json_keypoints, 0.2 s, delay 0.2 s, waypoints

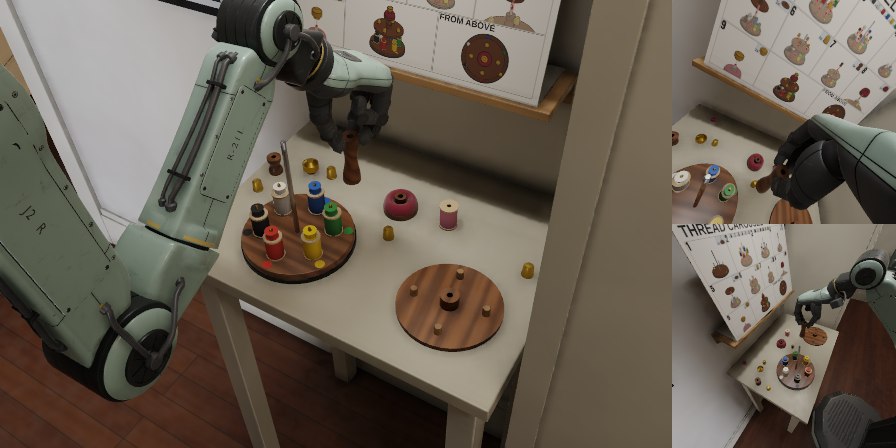R 525 114 233, 2 3 -100, 100 -1 2, 15, tips 20 39 148, 31 73 150, 7 72 150, -14 51 68. Camera 41 -454 800, 44 56 -70, 74 -67 -8
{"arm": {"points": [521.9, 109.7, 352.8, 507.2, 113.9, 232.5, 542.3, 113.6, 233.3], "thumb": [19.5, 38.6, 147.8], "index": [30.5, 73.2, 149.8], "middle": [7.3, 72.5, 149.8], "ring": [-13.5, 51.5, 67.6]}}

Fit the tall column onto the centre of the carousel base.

{"arm": {"points": [490.6, 181.3, 411.9, 480.2, 181.7, 291.9, 501.2, 181.7, 291.9], "thumb": [19.2, 55.5, 142.0], "index": [28.9, 63.6, 146.8], "middle": [7.3, 63.6, 146.3], "ring": [-13.5, 50.6, 67.6]}}
